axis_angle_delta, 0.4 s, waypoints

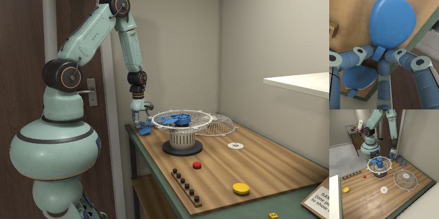R 319 189 42, 0 0 -100, -100 1 0, 15, tips 0 -26 147, 9 5 146, -9 5 147. Base. Camera 18 -1115 494, 31 91 -27, 94 -33 -3

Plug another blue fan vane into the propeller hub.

position: 0.2 0.0 0.0; rotation: 0.42 -0.32 -0.85 0.3; gripper: 1.5; thumb: 0.0 0.0 0.0; index: 0.0 0.0 0.1; middle: 0.0 0.0 0.0
base: 0.0 0.1 0.0
